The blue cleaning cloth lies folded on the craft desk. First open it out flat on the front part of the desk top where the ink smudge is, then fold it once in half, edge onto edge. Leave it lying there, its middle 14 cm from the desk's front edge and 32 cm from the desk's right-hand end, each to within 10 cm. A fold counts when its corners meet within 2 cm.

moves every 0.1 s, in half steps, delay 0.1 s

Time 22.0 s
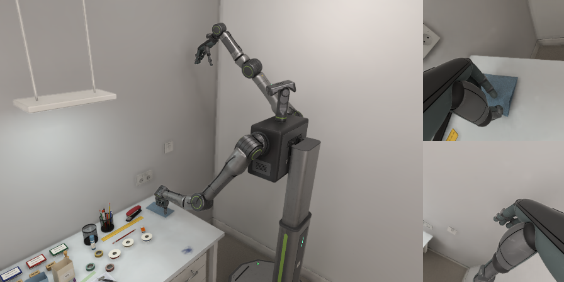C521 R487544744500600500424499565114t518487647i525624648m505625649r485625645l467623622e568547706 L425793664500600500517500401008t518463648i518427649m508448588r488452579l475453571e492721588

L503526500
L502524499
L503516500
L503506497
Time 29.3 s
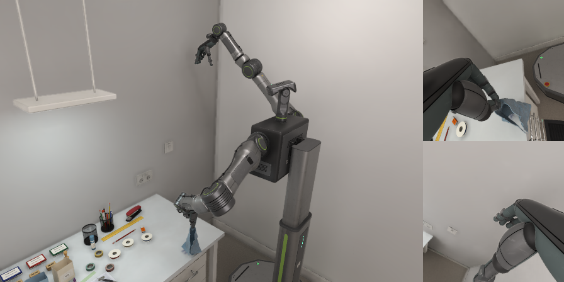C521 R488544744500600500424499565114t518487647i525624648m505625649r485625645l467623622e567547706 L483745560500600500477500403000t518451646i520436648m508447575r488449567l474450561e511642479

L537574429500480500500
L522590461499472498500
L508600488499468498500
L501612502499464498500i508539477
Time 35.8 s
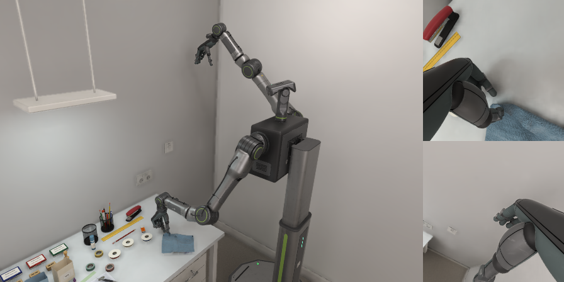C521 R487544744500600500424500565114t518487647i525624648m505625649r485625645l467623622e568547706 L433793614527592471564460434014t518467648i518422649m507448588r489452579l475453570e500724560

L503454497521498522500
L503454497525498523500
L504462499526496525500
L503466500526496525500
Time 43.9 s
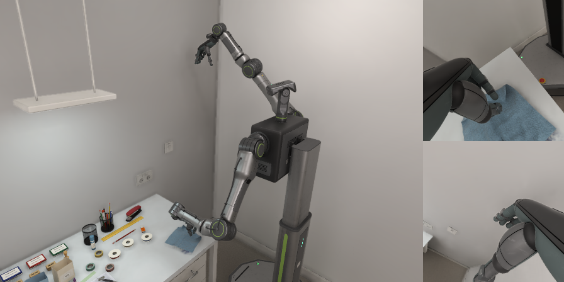C521 R488544744500600500424499565114t518487647i525624648m505625649r485625645l467623622e568547706 L478786600499600501435500424000t518457648i519432649m507448589r489452579l475453571e520723529

L504498499499502498500
hold
hold
L504514505
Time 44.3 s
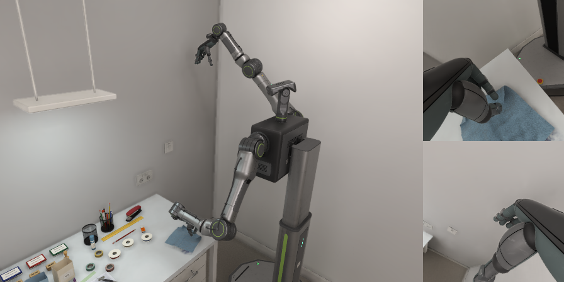C521 R487544744500600500424499565114t518487647i525624648m505625649r485625645l467623622e568547706 L478786600500600500434500425000t518457648i519432649m507448589r489452579l475453571e520723530

L505530509
L505544509
L504544507
L503540503
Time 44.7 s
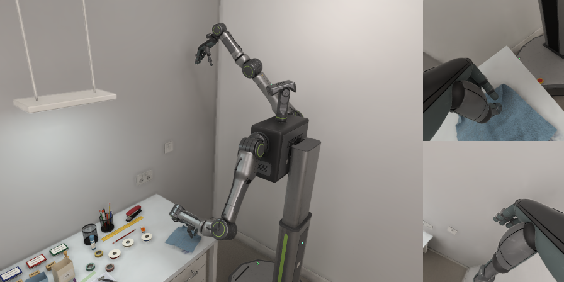C521 R488544744500600500424499565114t518487647i525624648m505625649r485625645l467623622e568547706 L478793601500600500434500425000t518457648i519432649m507448589r489452579l475453571e522725533

L503532503
L503520500
hold
hold
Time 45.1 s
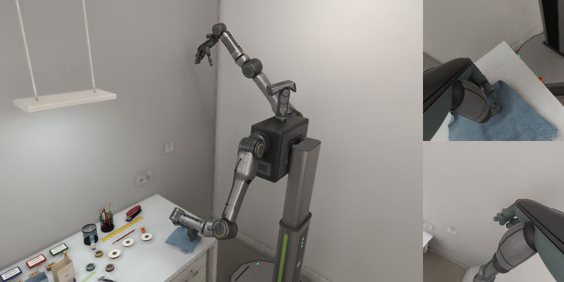C521 R488544744500600500424499565114t518487647i525624648m505625649r485625645l467623622e568547706 L478797601500600500434500425000t518457648i519432649m507448589r489452579l475453571e522727536

hold
Li500499501
Lt500502500i499496501
Lt500506500i499491501
Lt500509500i498486500
Lt500511500i498482500
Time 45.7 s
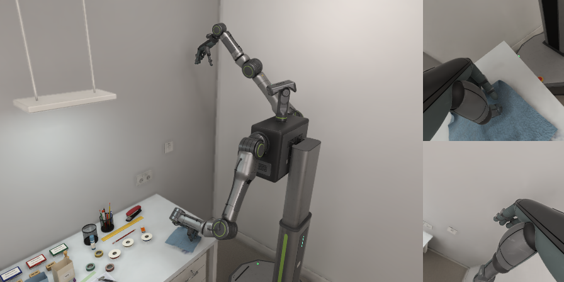C521 R488544744500600500424499565114t518487647i525624648m505625649r485625645l467623622e568547706 L478797601500600500434500425007t518462648i518427649m507448589r489452579l475453571e522727535

Lt500511500i499479499
Lt500511500i500479499
Lt500511500i500480499
Lt501512500i501482499
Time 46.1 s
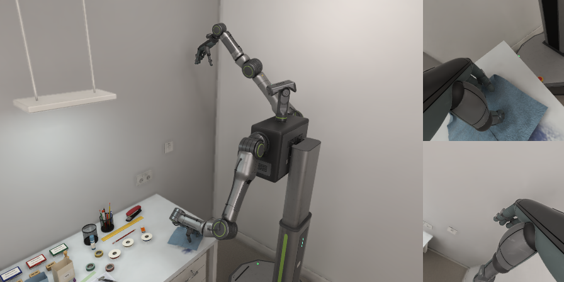C521 R487544744500600500424499565114t518487647i525624648m505625649r485625645l467623622e568547706 L478797601500600500434500425032t517475648i518403648m507448589r489452579l475453571e522727536

Lt501515500i501484499
Lt500517500i500492500
Lt500519499i500500501
Li500501502
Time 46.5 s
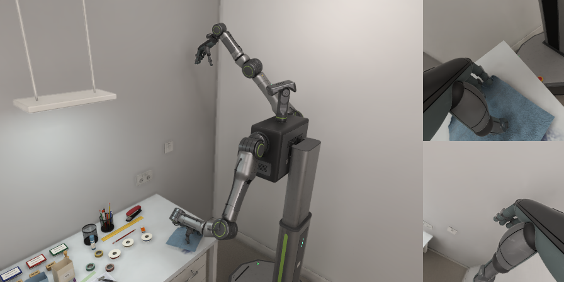C521 R488544744500600500424499565114t518487647i525624648m505625649r485625645l467623622e568547706 L478798601500600500434500425058t518495648i518389648m507448589r489452579l475453571e522727536

Lt500508500i500498502
Lt500506501i500493501
Lt500507501i500489499
Lt500506500i500489498
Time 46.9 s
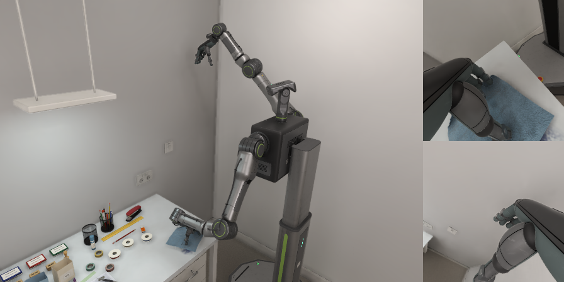C521 R488544744500600500424499565114t518487647i525624648m505625649r485625645l467623622e568547706 L478797601500600500434500425073t518506648i518383649m507448589r489452579l475453571e522727536

Li500492498
Li500499500
Lt500501500i500503501
hold
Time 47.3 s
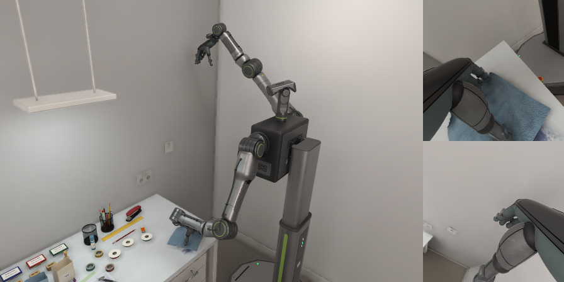C521 R488544744500600500424499565114t518487647i525624648m505625649r485625645l467623622e568547706 L478798601500600500434500425079t518509648i518377648m507448589r489452579l475453571e522727536

hold
hold
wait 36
L503480500t500496500i500506501
L504464502t500492500i500510501
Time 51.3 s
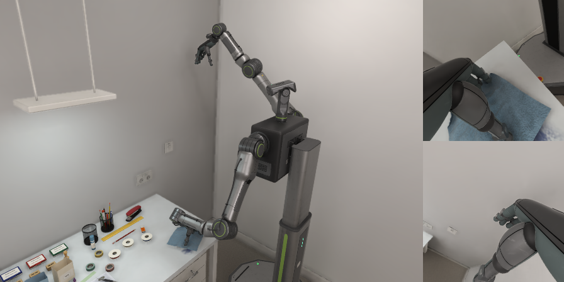C521 R488544744500600500424499565114t518487647i525624648m505625649r485625645l467623622e568547706 L478797601500600500434500425077t518509648i518380649m507448589r489452579l475453571e522727535

L507452505t500490500i500512500
L511454509t500490500i500510500
L516464515t500490500i500510500
L519474523t500489500i500510500
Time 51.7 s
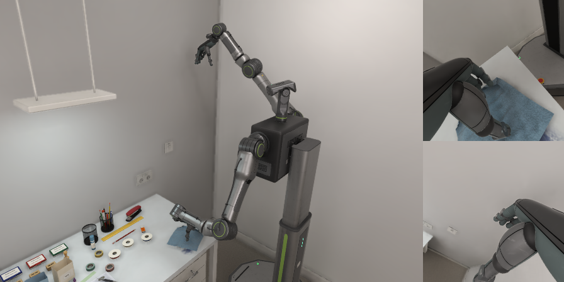C521 R488544744500600500424499565114t518487647i525624648m505625649r485625645l467623622e568547706 L480789603500600500434500425057t518496648i518395649m507448589r489452579l475453571e522725533

L522484526t500489500i500511500
L523486527t500489500i500511500
L522488526t500490500i500511500
L521488524t500490500i500511500
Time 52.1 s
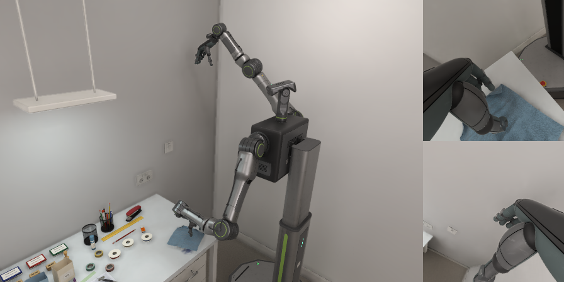C521 R488544744500600500424499565114t518487647i525624648m505625649r485625645l467623622e568547706 L483787607500600500434500425036t518483648i518409649m507448589r489452579l475453571e524727535

Lt500490500i500505500
Lt500491500i500505500
L504498502t501486497i502517496m500500498r500500498l500500498
Lt500501500i500502500m499500500r499500500l501500500
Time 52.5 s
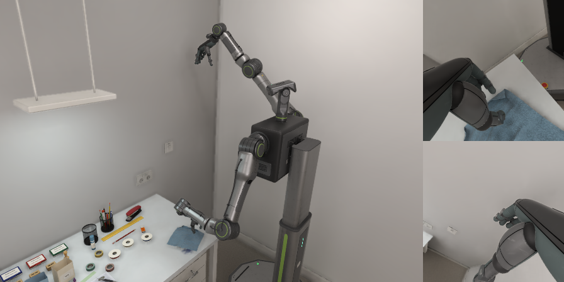C521 R488544744500600500424499565114t518487647i525624648m505625649r485625645l467623622e568547706 L485786609500600500434500425019t518470648i519419649m508448588r489452579l475453571e525728537

Lt500501500i499498500m500500501l501500500
Lm500500501r500500501l500500501
hold
L499502493502498499500
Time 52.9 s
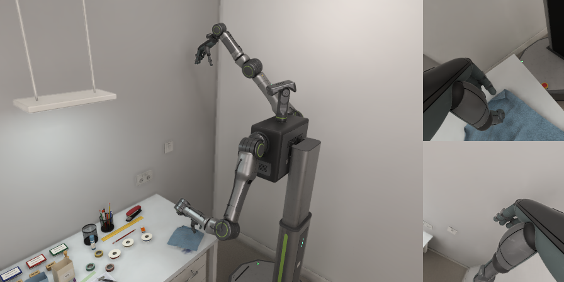C521 R488544744500600500424499565114t518487647i525624648m505625649r485625645l467623622e568547706 L485786609500600500434500425021t518471648i518417649m507448589r488452579l475454571e525728537

L491510484505496496500
L486522475506494495500
L485530473506494495500
L490536479
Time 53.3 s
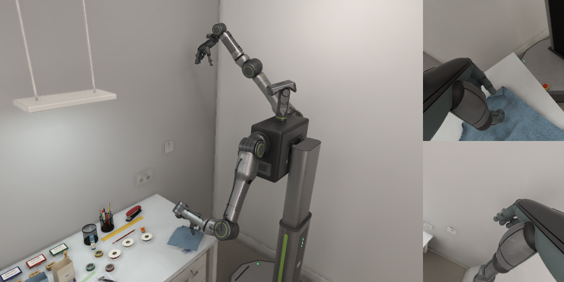C521 R488544744500600500424499565114t518487647i525624648m505625649r485625645l467623622e568547706 L483790606503600503436504423021t518471648i518417649m507448588r488452579l474454571e524727534

L495536488
L500532497501500502500
L503530500
L504522502
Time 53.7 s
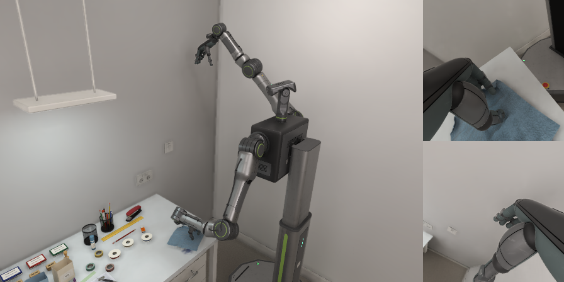C521 R488544744500600500424499565114t518487647i525624648m505625649r485625645l467623622e568547706 L482796605503600504437505423021t518471648i518417649m507448588r488452579l474454571e524727535

L503512500
hold
L502504499
hold
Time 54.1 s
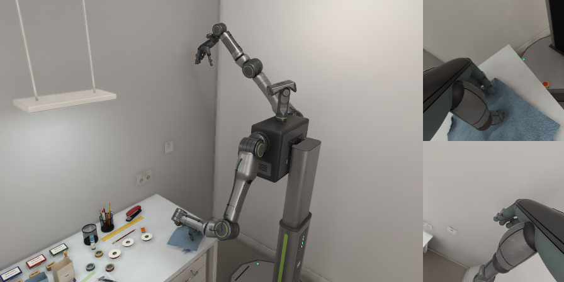C521 R488544744500600500424499565114t518487647i525624648m505625649r485625645l467623622e568547706 L482797605502600504437504423020t518471647i518417649m507448588r488452579l474454571e525728536

hold
L502504499t499506501i500495500
L500504497t499511501i500492500
L499504496t499517501i500489501
L495504494500500500500t499522500i500489500
L496504493t500526499i500489500
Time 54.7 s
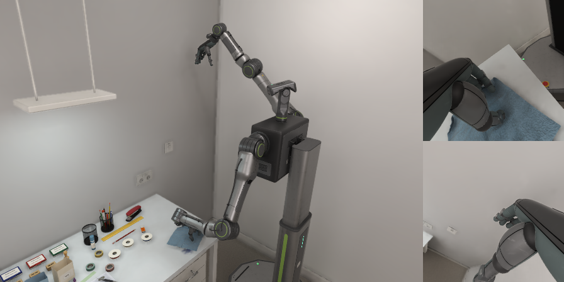C521 R488544744500600500424499565114t518487647i525624648m505625649r485625645l467623622e568547706 L482797605502600504437504423032t518478648i518408649m507448588r488452579l474454571e524727536

L496504493t500526498i500489500
L496504493t501524497i500489500
L498502494500500500500t501520497i500489500
L496500495t501516497i500489500
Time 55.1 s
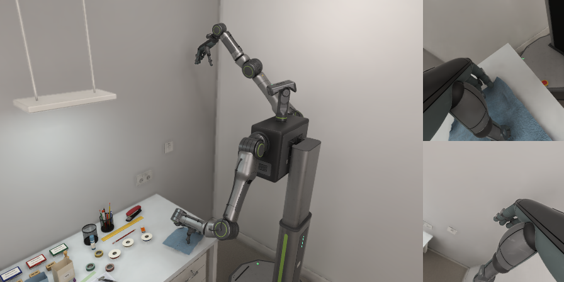C521 R487544744500600500424499565114t518487647i525624648m505625649r485625645l467623622e568547706 L480798603502600503437504423069t518508646i518393649m507448588r488452579l474454571e524727536

L497498497t501512498i500490500
L497498497t500506499
L499498496t499492503
L497498497t499486504
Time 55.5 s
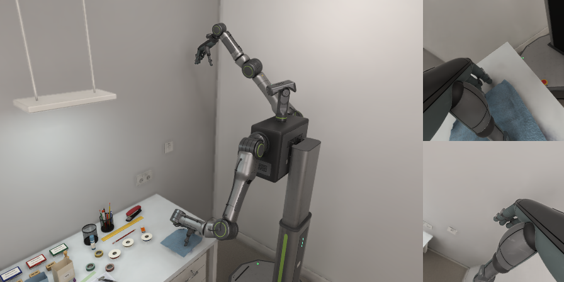C521 R488544744500600500424499565114t518487647i525624648m505625649r485625645l467623622e568547706 L480798603502600503437504423089t519522643i518382649m507448588r488452579l474454571e523727535

L496498495498500501500t500487504
L497498497t500489503
L499500496t500492502
L499500496t500492502
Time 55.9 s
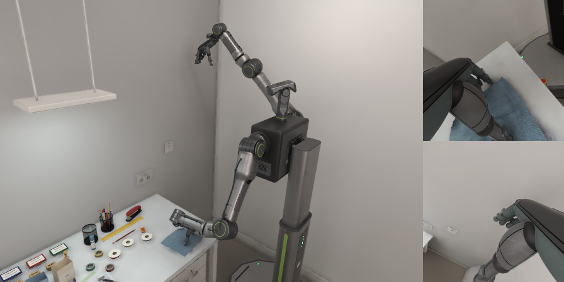C521 R488544744500600500424499565114t518487647i525624648m505625649r485625645l467623622e568547706 L479798602501600502437502423077t518510647i518382649m507448588r488452579l474454571e523726535

L497500497
L497500497500500500500
L497500497
hold
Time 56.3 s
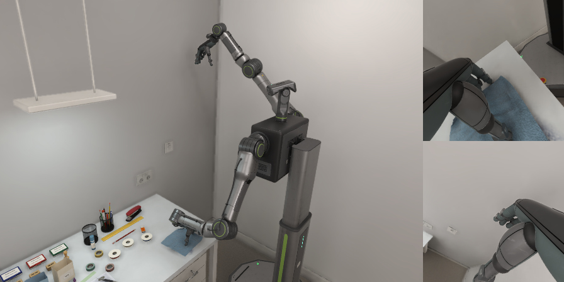C521 R488544744500600500424499565114t518487647i525624648m505625649r485625645l467623622e568547706 L478798601501600501437502423073t518506649i518382649m507448588r488452579l474454571e522726535

hold
Lt499499500
Lt499500500
hold
L500500497t499501500
L491500489
L479502481t499502500
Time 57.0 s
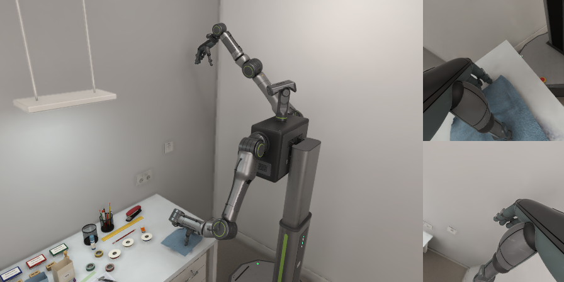C521 R488544744500600500424499565114t518487647i525624648m505625649r485625645l467623622e568547706 L478797601501600501437502423072t518505649i518382649m507448588r488452579l474454571e522726534

L469502473t499502499
L464502470
L466502469
L469500473t500502499
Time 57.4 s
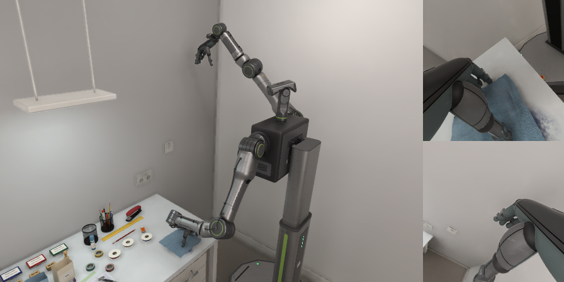C521 R488544744500600500424499565114t518487647i525624648m505625649r485625645l467623622e568547706 L472798597501600501437502423073t517506648i518382649m507448588r488452579l474454571e517723533

L482500482
hold
Lt501501500
hold
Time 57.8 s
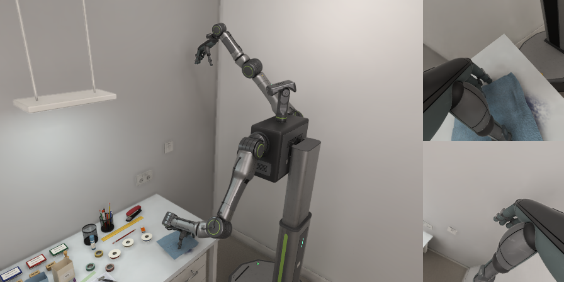C521 R487544744500600500424499565114t518487647i525624648m505625649r485625645l467623622e568547706 L469798594501600502437502423075t517507647i518382649m507448588r488452579l474454571e515722532

hold
L503482500t501497501i500501500
L501464502500498500500t501493501i500505500
L496448511500492500500t501490500i500508500
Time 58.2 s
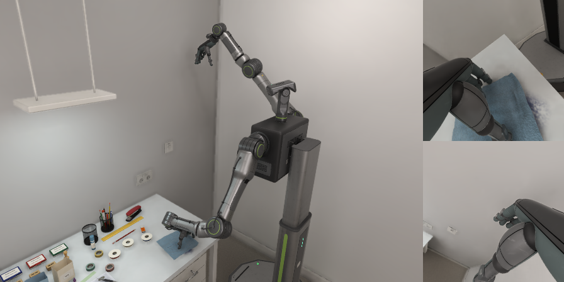C521 R487544744500600500424499565114t518487647i525624648m505625649r485625645l467623622e568547706 L469795594501600502437502422071t518505648i518384650m507448588r488452579l474454571e515721531

L491444523500482500500t500489500i500510500
L484456540500472500500t500490500i500510500
L480472551500464500500t500490500i500510500
L476486558500460500500t500489500i500510500
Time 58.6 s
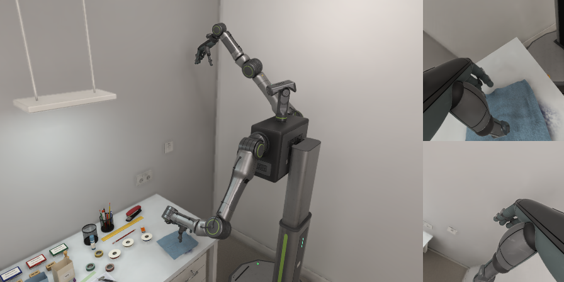C521 R488544744500600501424499565114t518487647i525624648m505625649r485625645l467623622e568547706 L466788599501600501449502414051t518492648i518397650m507448588r488452579l474454571e514720529

L477488559498458501500t500490500i500511500
L476488558500458503500t500490500i500511500
L476488558500458503500t500490500i500511500
L476488558500460503500t500491500i500511500
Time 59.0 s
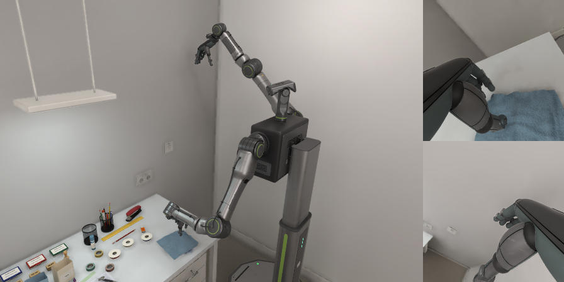C521 R487544744500600500424500565114t518487647i525624648m505625649r485625645l467623622e568547706 L461786610500600501472501404032t518479648i518410650m507448588r488452579l474454571e514722533

L477490556498462501500t500490500i500506500
L481490545498468501500t500497500i500505500
L487492534501476502500t500496500
L494494518501486502500t500498499i500506499r500500499
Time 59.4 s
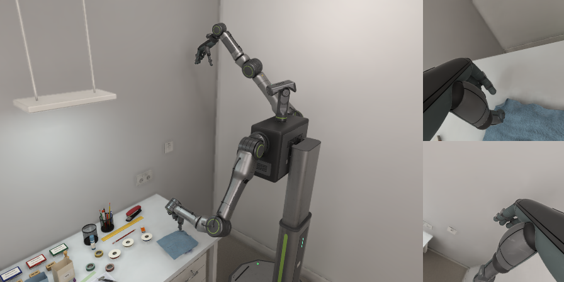C521 R487544744500600500424499565114t518487647i525624648m505625649r485625645l467623622e568547706 L457785618500600500492500400021t518472648i518417650m507448588r488452579l474454571e515725538

L499496508t501491498i501511498m500500497r500499497l501500498
Lt500499500i499500500m500500501r500499500l501500500
Lm500500501r500500501
Ll500500501
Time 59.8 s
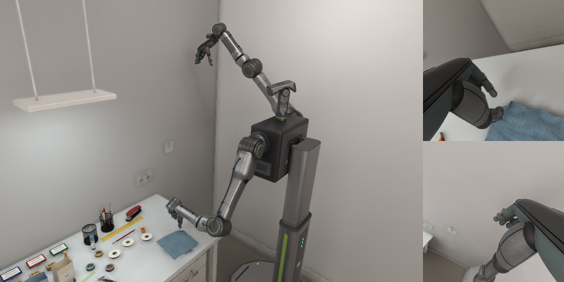C521 R488544744500600500424499565114t518487647i525624648m505625649r485625645l467623622e568547706 L457785619500600500495500400016t518468648i518421649m507448588r488452578l475454571e515725539

L503500500t499500500i500499500
L500516500i500501500
L498534501498498501500t500499500
L497546503
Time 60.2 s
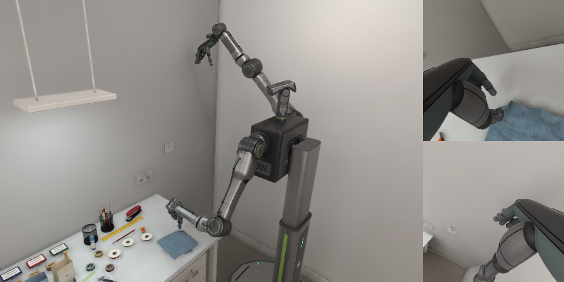C521 R488544744500600500424499565114t518487647i525624648m505625649r485625645l467623622e568547706 L456787619500600500495500400016t518469648i518420649m507448589r488452579l475454571e515726540

L500546503
L500542500500500500500
L503534500
L503522500
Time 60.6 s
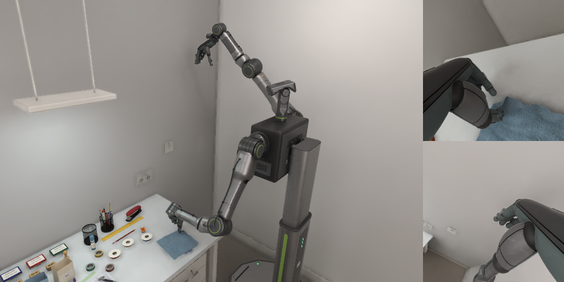C521 R487544744500600500424499565114t518487647i525624648m505625649r485625645l467623622e568547706 L456796619500600500495500400016t518468648i518420649m507448589r488452579l475454571e516728543

hold
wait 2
L501496502t500498500i500503500
L503496503t500495500i500506500
L502494506i500506500
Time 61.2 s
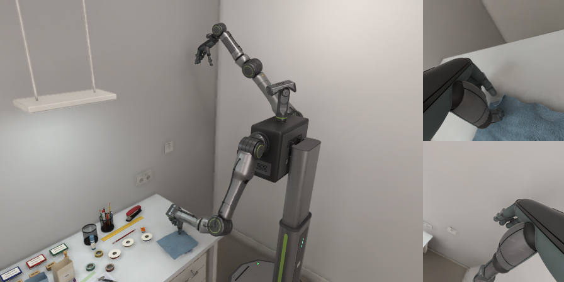C521 R488544744500600500424499565114t518487647i525624648m505625649r485625645l467623622e568547706 L456797620500600500495500400014t518467648i518421650m508448588r488452579l475454571e517728544

L502494506t500495500i501506500
L502494506t500496500i501506500
L502496506t500496500i501506500
L502496506t500496500i500506500
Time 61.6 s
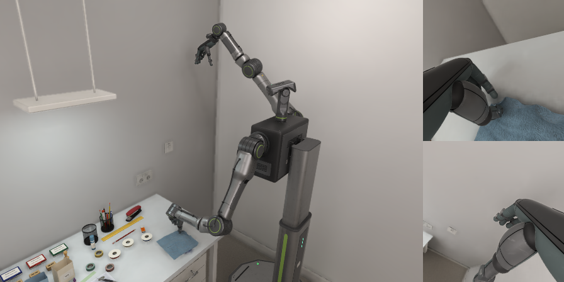C521 R487544744500600500424499565114t518487647i525624648m505625649r485625645l467623622e568547706 L456796620500600500495500400005t518461648i519429650m507448588r488452579l475454571e517728545

L502496506t499495500i500506500
L502496506t500495500i501506500
L502496506t500495500i501507499
L502496506t500495500i501507499
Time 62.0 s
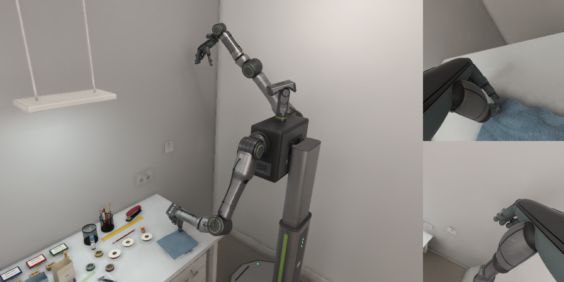C521 R487544744500600500424499565114t518487647i525624648m505625649r485625645l467623622e568547706 L456796621500600500495500400000t518456648i520436650m507448588r488452579l475454571e516728545

L503494503500498500500t500495500
L499486496500492500500t500494500
L494478487500484500500t500490497i501509497
L486466475500472500500t503473489i505526488m500500497r500499497l500500497
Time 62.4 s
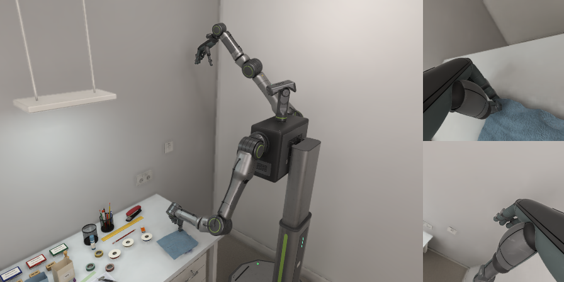C521 R487544744500600500424499565114t518487647i525624648m505625649r485625645l467623622e568547706 L456795622500600500498500400000t518454649i520438650m507448588r488452579l475454571e517728544

L481456466500464500500t505458479i508541477m500500496r500500496l501500497
L484452456498458501500t506452474i510545471
L490452454500456503500i510546472m500500496r500500497l501499497
L498458452500456503500m500500496r500500497
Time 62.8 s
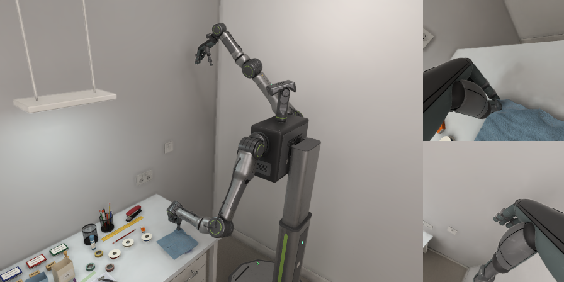C521 R487544744500600500424499565114t518487647i525624648m505625649r485625645l467623622e568547706 L452788615500600499519499402000t518453649i520438650m507448585r489452575l475454568e519725534

L504460452501456502500m500500496r500500497l501499497
L511466451500456500500m500500496r500500497l500500497
L518470450500456500500m500500496r499499497
L525478452500456500500r499499497l500500497
